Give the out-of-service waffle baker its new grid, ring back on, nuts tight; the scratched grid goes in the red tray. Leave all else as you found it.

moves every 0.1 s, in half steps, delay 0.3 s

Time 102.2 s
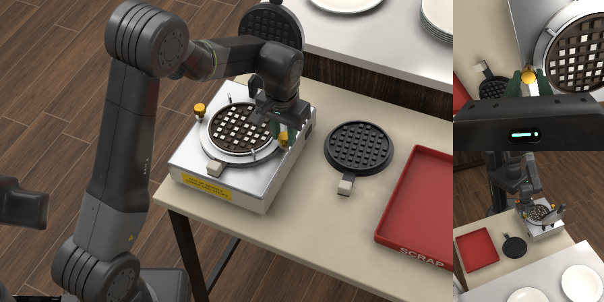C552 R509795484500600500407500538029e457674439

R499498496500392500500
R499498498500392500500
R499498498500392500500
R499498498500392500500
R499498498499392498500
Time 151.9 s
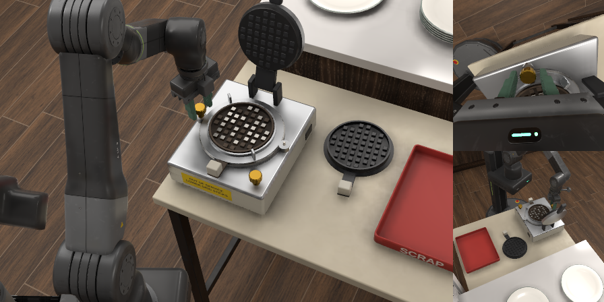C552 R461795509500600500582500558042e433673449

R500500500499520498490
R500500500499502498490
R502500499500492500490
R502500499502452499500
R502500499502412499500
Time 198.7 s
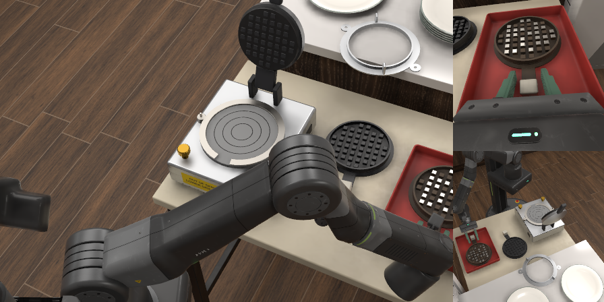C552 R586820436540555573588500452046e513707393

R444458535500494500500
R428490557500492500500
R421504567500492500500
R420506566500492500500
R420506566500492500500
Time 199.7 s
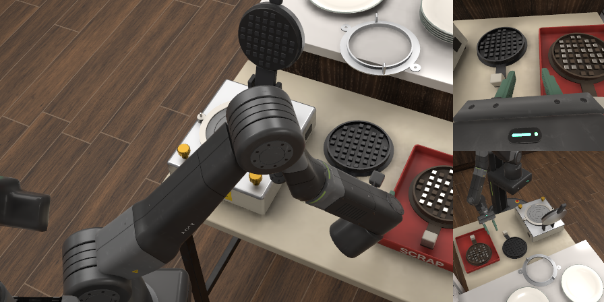C552 R554810458533555577592500461049e498690407

R480502515
R493500504501498502500
hold
hold
hold
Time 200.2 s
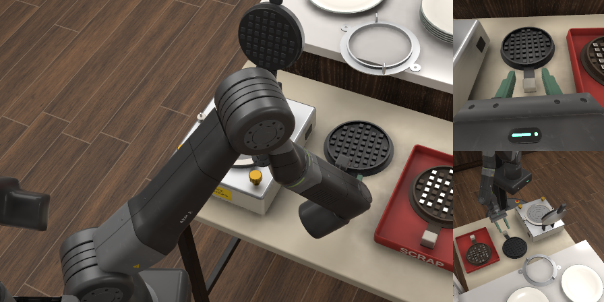C552 R542811468531555578593500463049e496689411

hold
hold
R497500499
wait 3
R502512506
R504524513
R506532519
R508536518
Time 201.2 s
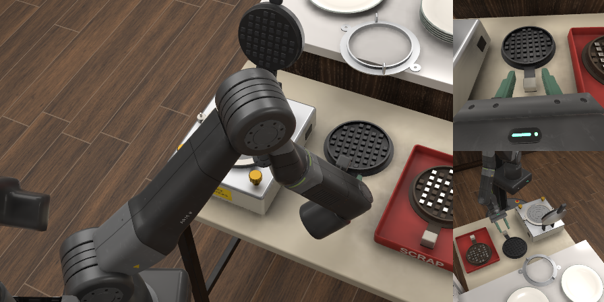C552 R543812468530555578593501464049e497690412

R507534517
R504526513
R501514508501500497500
hold
R497500499500500500460
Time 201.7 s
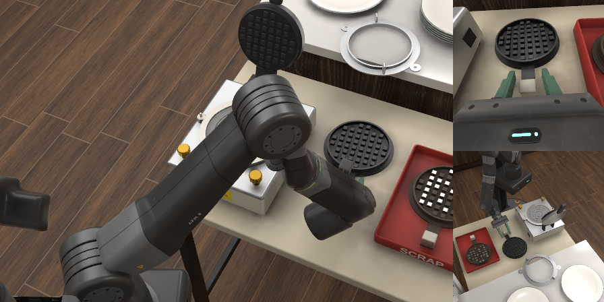C552 R545821473530555578593501464049e503698416

R497500499500500500460
R497500499500500500460
hold
R500500500500500500469
hold
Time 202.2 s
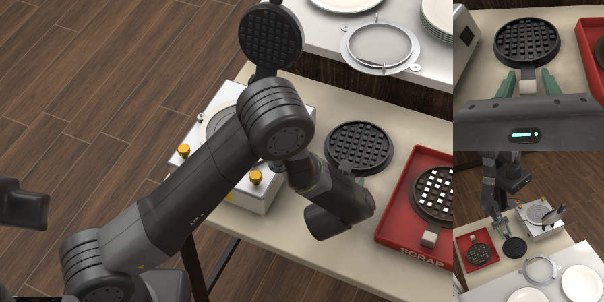C552 R545822473530554578593500464042e504699416

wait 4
R500484500
R500466500
R496450501
R491444499
R487436498
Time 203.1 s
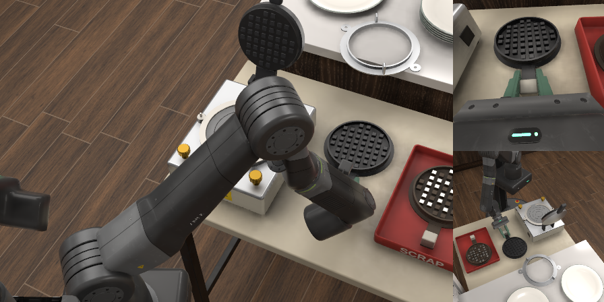C552 R545821473530555578593500464028e503698416

R480430498
R469418495504502499500
R458410493504504499500
R438418490502504499500
R421436490502504499500
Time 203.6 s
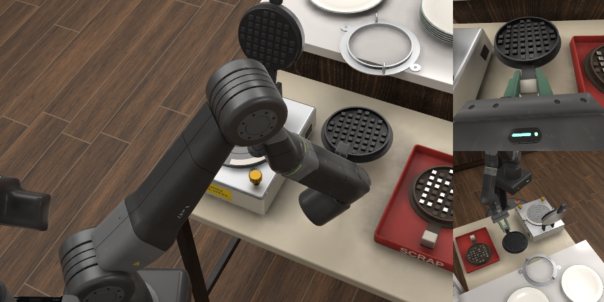C552 R541804472530556577593500463028e488681413

R408460488504506499500
R399482486504508499500
R395496486502506499500
R395502488502506499500
R395504494502506499500
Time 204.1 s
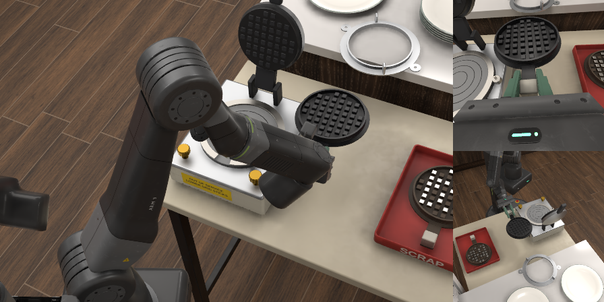C552 R521787469535555576591500458028e466667408

R396504502502504499500
R396502517504502499500
R400504528
R412510533
R429516529
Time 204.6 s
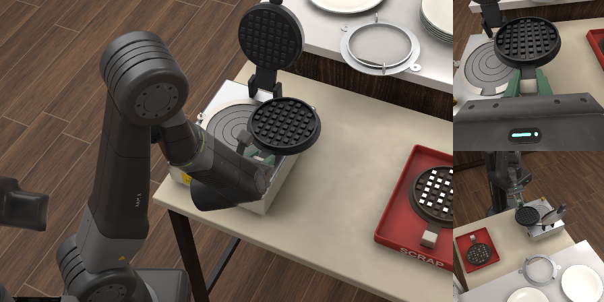C552 R495788468540556573588500452028e459664408

R457524518
R482526508
R495514504502500499500
R498502501
hold
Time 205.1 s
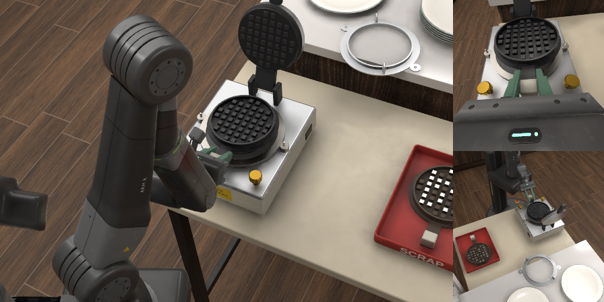C552 R474793475540555573588500452028e464670424

R497496499504500499500
hold
hold
R500504500503500497500
R500512500505500496500
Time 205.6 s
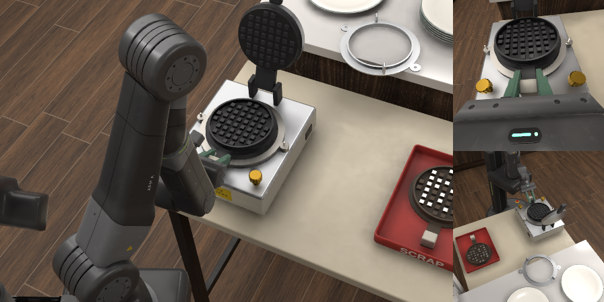C552 R473795475540555573588500452028e465671425

R498514501
R498510501
R498508501
R497506499
hold
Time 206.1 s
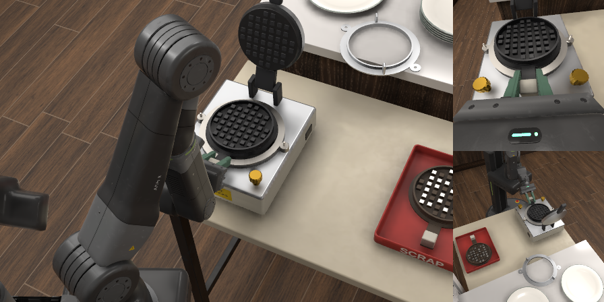C552 R473798475540554574588500452028e470675429

hold
R500500500500500500518
hold
hold
hold
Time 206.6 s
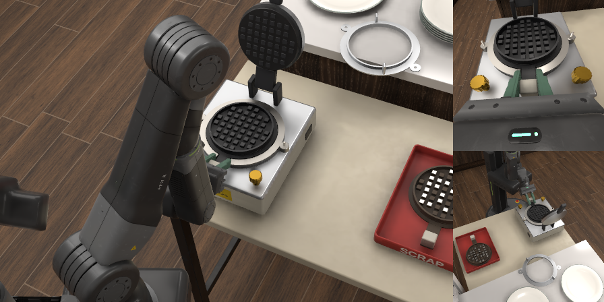C552 R473799475540554574588500452028e472677430

hold
R497498499
hold
hold
hold
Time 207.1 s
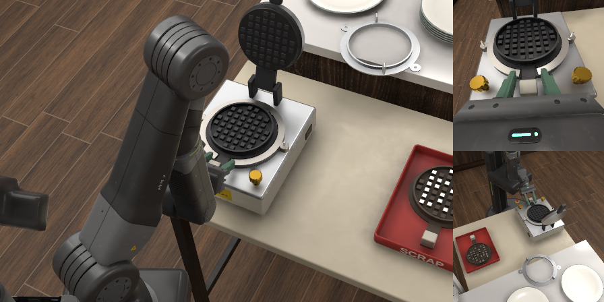C552 R473799475540554574588500452046e472677431

R496478495
R496456493500500500480
R510440499500498500500
R533438510498494501500
R562458528496492501500
R581484543496490501500
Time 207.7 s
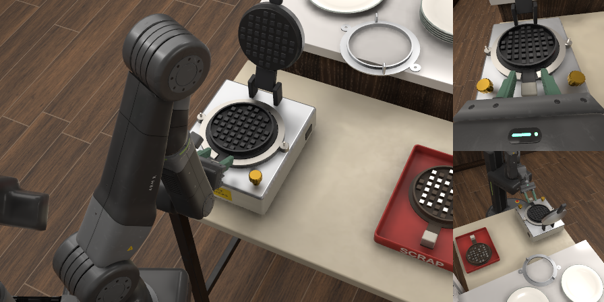C552 R474791475540554574588500453046e460667420

R592498550496488499500
R592500550496488499500
R588500552498490501500
R587498550498490501500
R587498550498488501500
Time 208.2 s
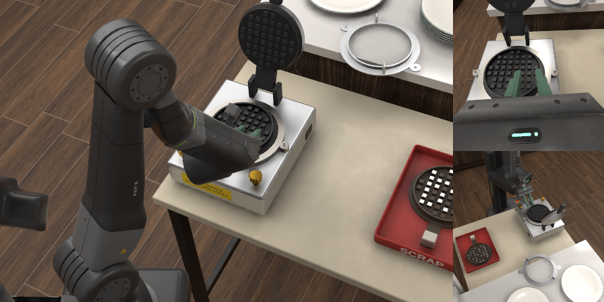C552 R496786486532556576593499462026e457664416

R587498550498488501500
R587500550498490501500
R585498550498490501500
R585498550500488500500
R587498550500488500500
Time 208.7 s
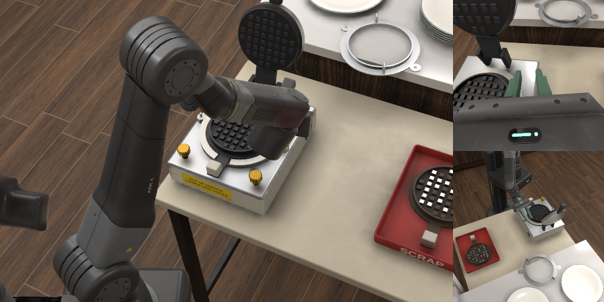C552 R521786500522558579596500473026e467672424

R587498550500490500500
R587498550499490498500
R587498548499488498500
R587498548502488499500
R585496548502490499500
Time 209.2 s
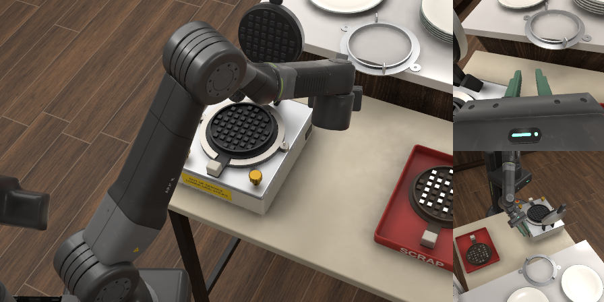C552 R546786515513558580599500484026e481684433

R580496546502490499500
R564496536502492499500
R543498524502494499500
R518496511
hold
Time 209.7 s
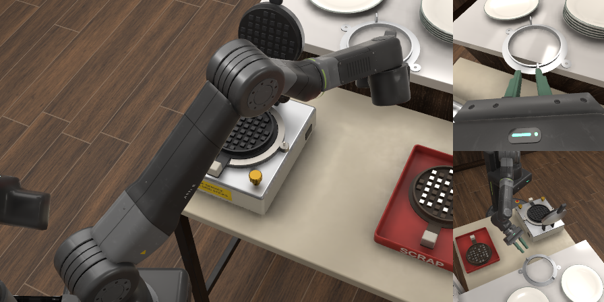C552 R569786528504558581600500494026e495703441

hold
R499498498
R500500500
R499508504
R498518513
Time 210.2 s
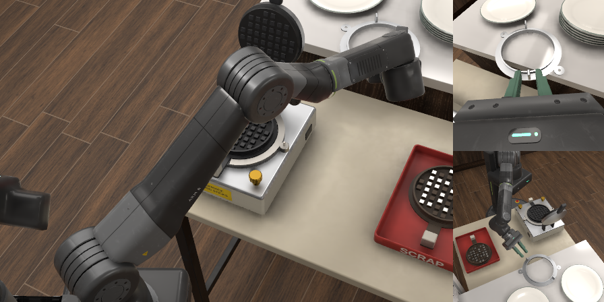C552 R572786529504558582600500496026e496706442

R497528518
R498530520502498499500
R499526517
R500520513
R498510507
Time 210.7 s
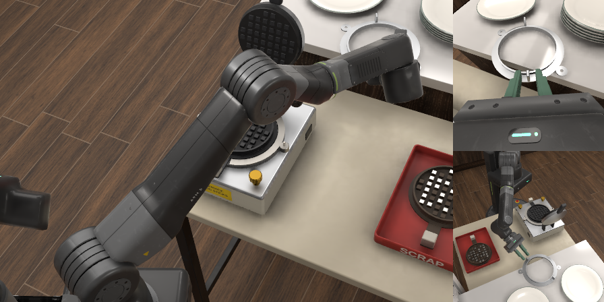C552 R572792533503557582600500496026e498711445

hold
hold
R497496497500500500474
hold
hold
hold
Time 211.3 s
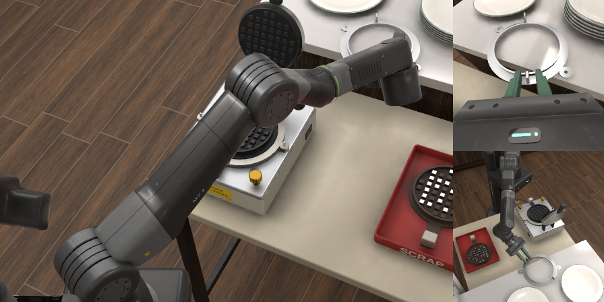C552 R572795535503557582600500496026e499714446

R499498498
hold
hold
hold
hold
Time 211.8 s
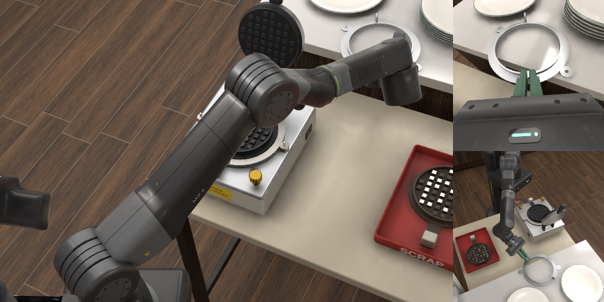C552 R572795535503557582600500497005e499714446

hold
R497496499
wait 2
R497480499
R497464497
R494456489
R491458478
R482466457502496499500
R472480438500494500500
R465490419500494500500
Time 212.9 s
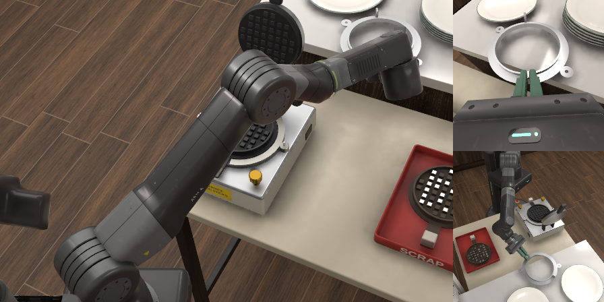C552 R572788534503557582600500496005e497708444

R459496406500494500500
R458498402500494500500
R458498402500492500500
R457498400501492502500
R457498400501492502500
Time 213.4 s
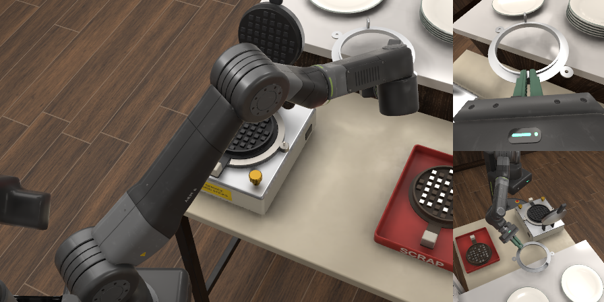C552 R563785513499558582600500501005e493694431

R457498400500492500500
R458498402500494500500
R458498402500494500500
R456498403501492502500
R452498404503492501500
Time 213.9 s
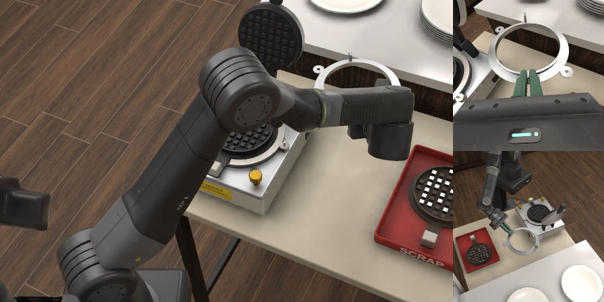C552 R552784486494558581600500508005e490684417

R446498410502492499500
R431500428500490500500
R413500450500490500500
R403500487500490500500
R399500520501490502500
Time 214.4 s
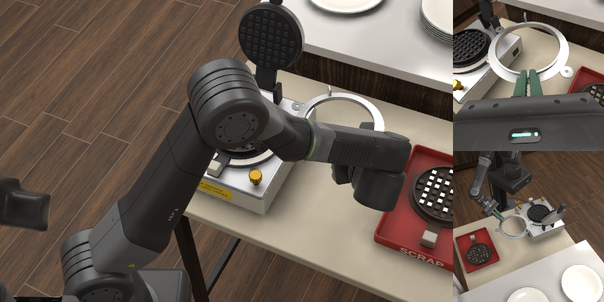C552 R539784461488557581599500515005e485677405

R403502544501492502500
R408502553500494500500
R409500557500492500500
R410502554503492501500
R421508548503494501500
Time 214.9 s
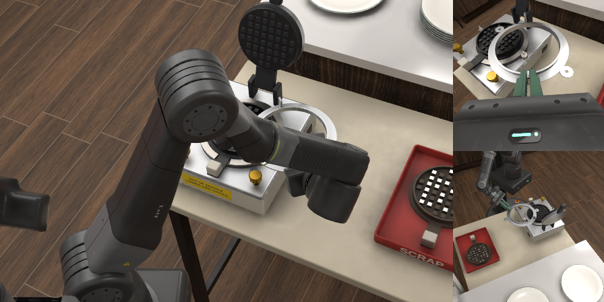C552 R513785463482558580597500522005e473670408

R437514539
R459522524500498500500
R482524510
R494514502
R497504499
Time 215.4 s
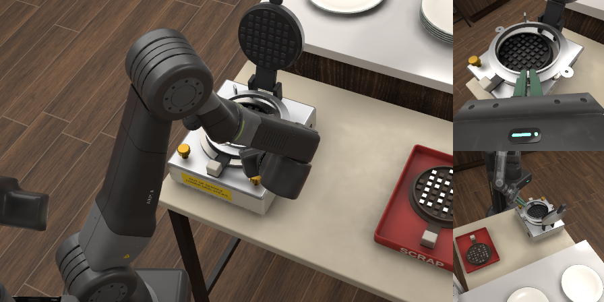C552 R492788476478558579596500527005e468669415

hold
hold
hold
R498498501503498501500
R498502501
R500508500502500499500
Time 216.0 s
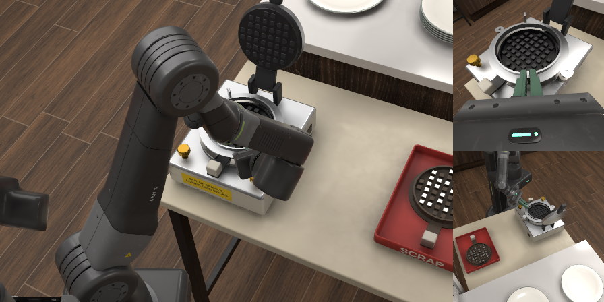C552 R491791477477558578596500528005e469670416

R497512499504500499500
R497512499
R497510499
R498508501
R498510501
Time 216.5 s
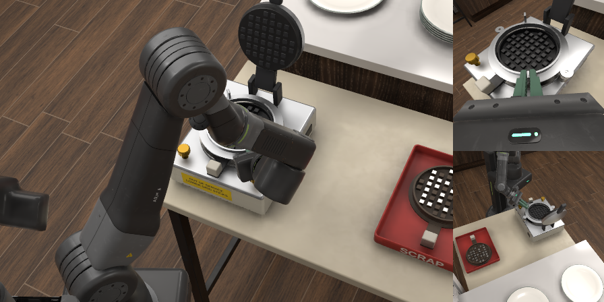C552 R491794477477556579596499529005e473672418

R498510501
R497506499
hold
hold
R497500499498500501521
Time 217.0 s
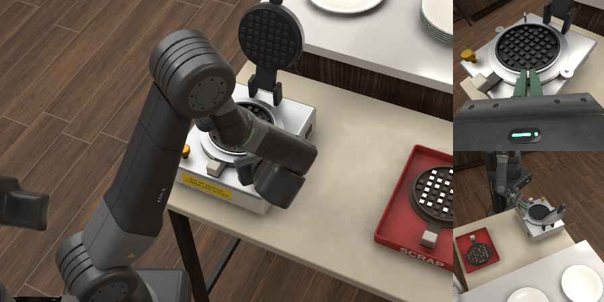C552 R491796477477556580596500528005e475674419

hold
hold
hold
hold
hold
hold
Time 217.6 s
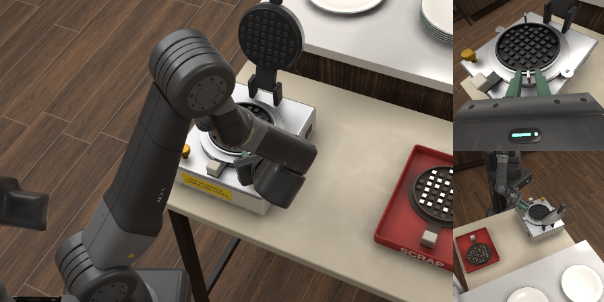C552 R491796477477557579596500528026e475674419

hold
hold
hold
R498500501
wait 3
R501480491
R504460480501498496520
R505450471501484477500
R505452471499470456500
R502472480499458444500
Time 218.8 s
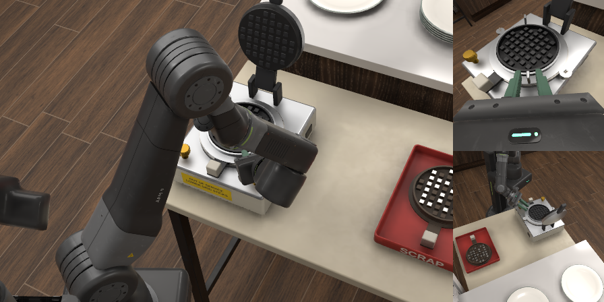C552 R491792475477557579596499529026e472671416

R498494488499450437500
R500506494498444435500
R498506494496442436500
R496504493496440440500
R496504493496438442500
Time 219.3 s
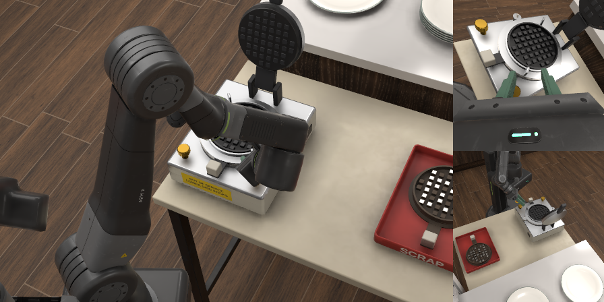C552 R492787470479569569563455563046e460665412

R498506492495436445500
R498506492494436447500
R499504492494434449500
R499502492493430452500
R498504492492428454500
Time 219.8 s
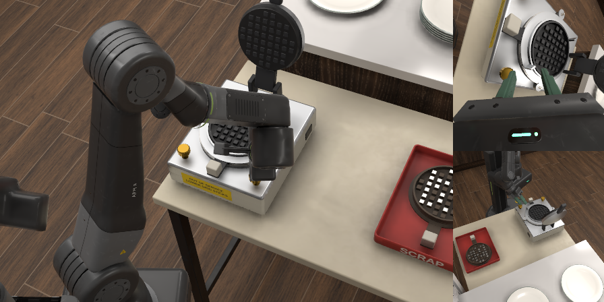C552 R492788468483582555487443581046e453663413

R498504492492428456500
R498504492491426459500
R499504492488424464500
R499504492487424466500
R499502490488424468500
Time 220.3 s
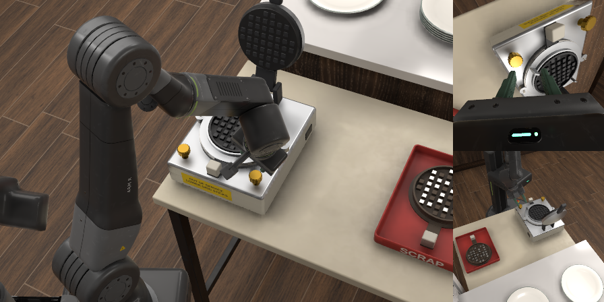C552 R492789466488591540423466554046e449662415

R497502490487422473500
R497504490486420475500
R499504492486420477500
R499502492486420482500
R497502490482420485500
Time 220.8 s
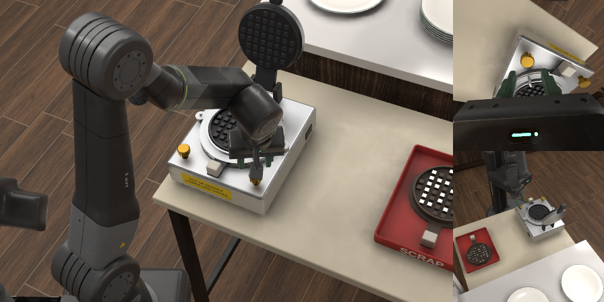C552 R492790463494598519402498478046e446662419

R497502490484424488500
R498500494487440492500
R501500496490458495500
R499500496495478497500
hold
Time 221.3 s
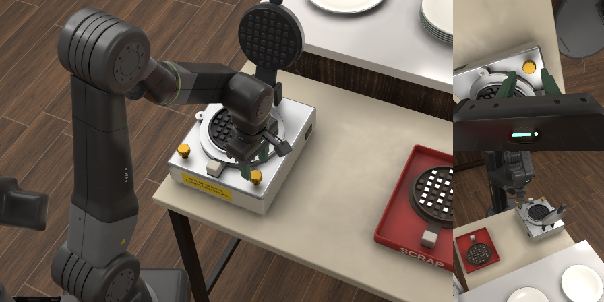C552 R492791462499600504437502422046e445663422

hold
hold
R499516498500484500500
R499534498500468500500
R497542499500462500500
R497536499500466500460
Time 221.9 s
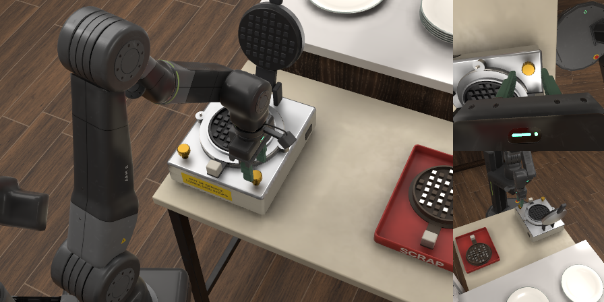C552 R492792461500600500451500413046e445663424

R499520498500480500460
R499504498500494500460
R497498499502498499468
hold
hold
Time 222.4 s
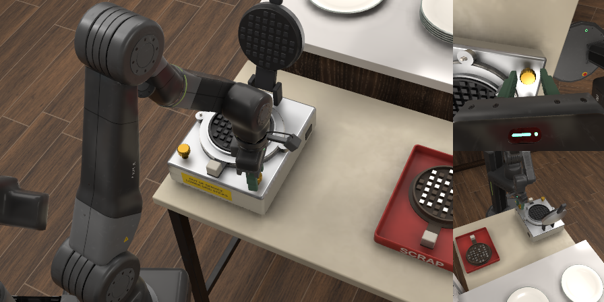C552 R492800461500600500476500403032e449666429

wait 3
R499482498500498500500
R501466504500492500500
R515458520500470500500
R530458541500446500500
R541472556500432500500
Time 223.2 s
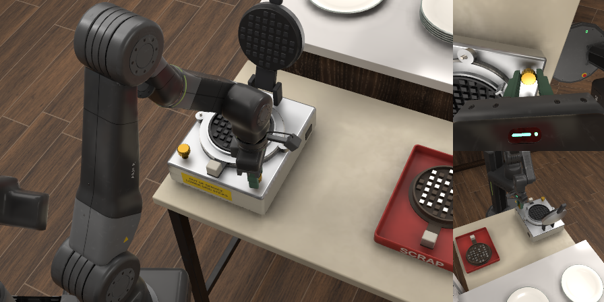C552 R493798461500600501478500402029e448665426

R548490564499426498500
R551498566499426498500
R545500561500430500500
R531504543502446499500
R518510524502466499500
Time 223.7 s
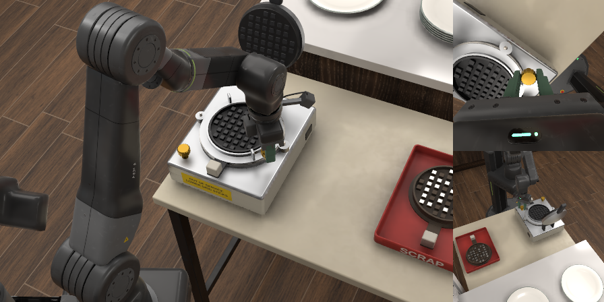C552 R503791475500600500534500406029e452669433

R507506508502484499500
hold
hold
R497498499500500500500
R497498499
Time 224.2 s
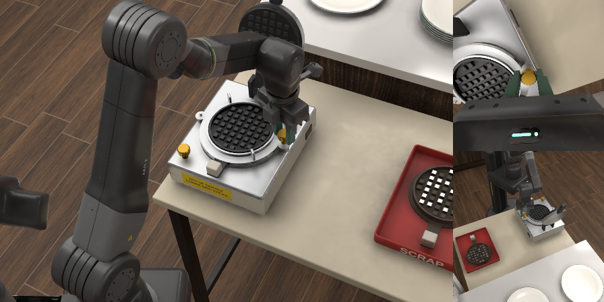C552 R510793483500600500565500424029e456673438

R497500499
R496506501
R497510503
R498510501
R497506499
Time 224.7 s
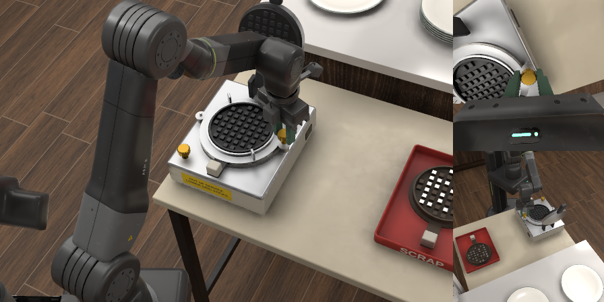C552 R509793484500600500565500424029e456673439

hold
hold
R498502501500546500500
R498502501500592500500
R498502501502608499500
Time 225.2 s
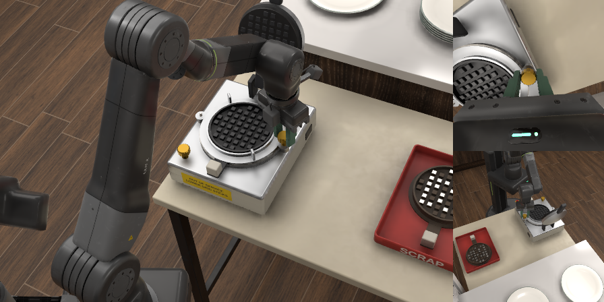C552 R509795484500600500565500424029e457674439

R498500501502610499500
R498500501500610500500
R496500501502610499500
R496500501502610499500
R496500501500610500500
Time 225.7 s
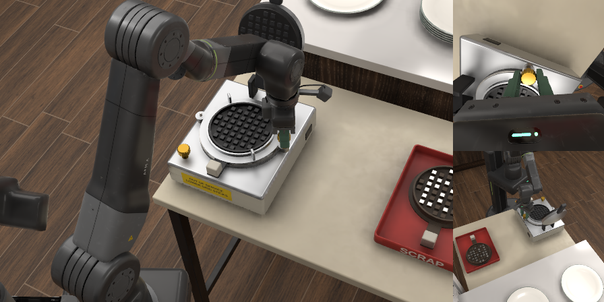C552 R509795483500600500485500401029e457674439

R499500503500610500500
R499500503502610499500
R499500503502610499500
R499500503500608500500
R499500503500608500500
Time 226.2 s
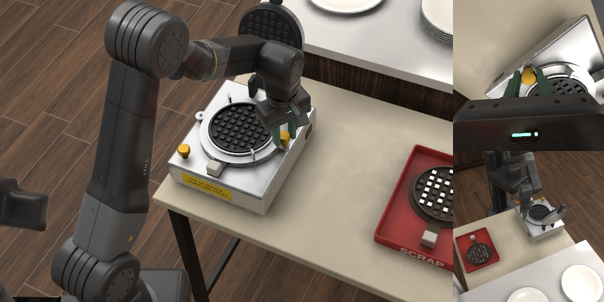C552 R509795483500600500404500473029e457674439

R501500502502610499500
R501500502502610499500
R501500502500610500500
R501500502500610500500
R503500501500610500500
